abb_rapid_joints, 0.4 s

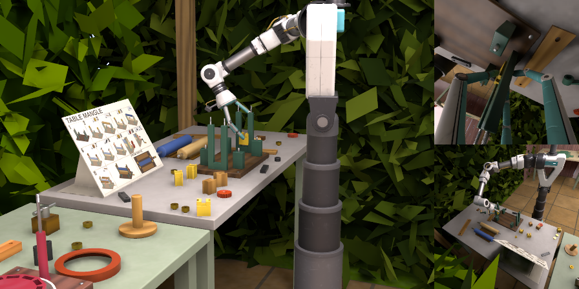R joints 75 74 -108 77 -78 88 -75, 313 -487 87, -50 13 -86, -26 -97 0, 33, tips 0 -25 199, 19 10 199, -19 11 199. Torso joints 473. Base. Camera 6 1903 634, 17 -96 -24, -98 -17 -1
MoveAbsJ [75.4,74.0,-107.7,76.6,-78.1,87.9,-75.3], vmax, fine, tool0;
g_MoveTo 32.8;
Set_thumb [0.0,-25.2,199.2];
Set_index [18.9,10.1,198.9];
Set_middle [-18.9,10.8,199.1];
Set_torso [473.0];
Set_base [0.0,0.0,0.0];

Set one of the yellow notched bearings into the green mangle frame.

MoveAbsJ [74.5,73.6,-107.8,76.0,-78.0,86.7,-75.5], vmax, fine, tool0;
g_MoveTo 17.7;
Set_thumb [0.0,-13.6,196.2];
Set_index [14.1,2.5,197.0];
Set_middle [-12.9,1.8,196.7];
